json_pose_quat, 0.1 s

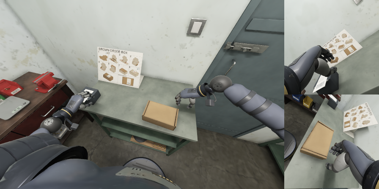R 501 -140 990, -3 -10 -99, 27 96 -11, 40, tips 15 20 124, 21 74 125, 4 75 126, -12 75 122, -28 77 109. L 392 432 983, 70 -7 -71, -71 7 -70, 28, tips 15 -26 124, 21 -68 126, 4 -69 125, -12 -69 122, -27 -71 109. Base. Head 15 50. Camera 124 20 1475, 62 17 -77, 26 -97 0
{"right": {"position": [0.501, -0.140, 0.990], "rotation": [0.008, -0.135, -0.989, 0.052], "gripper": 0.040, "thumb": [0.015, 0.020, 0.124], "index": [0.021, 0.074, 0.125], "middle": [0.004, 0.075, 0.126], "ring": [-0.012, 0.075, 0.122], "little": [-0.028, 0.077, 0.109]}, "left": {"position": [0.392, 0.432, 0.983], "rotation": [0.255, -0.622, 0.684, -0.283], "gripper": 0.028, "thumb": [0.015, -0.026, 0.124], "index": [0.021, -0.068, 0.126], "middle": [0.004, -0.069, 0.125], "ring": [-0.012, -0.069, 0.122], "little": [-0.027, -0.071, 0.109]}, "base": [0.000, 0.000, 0.000], "head": [0.262, 0.873]}

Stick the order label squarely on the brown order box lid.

{"right": {"thumb": [0.015, 0.019, 0.125], "ring": [-0.012, 0.074, 0.122]}, "left": {"position": [0.382, 0.483, 0.986], "rotation": [0.259, -0.631, 0.676, -0.280], "thumb": [0.015, -0.025, 0.124], "middle": [0.004, -0.068, 0.125]}}
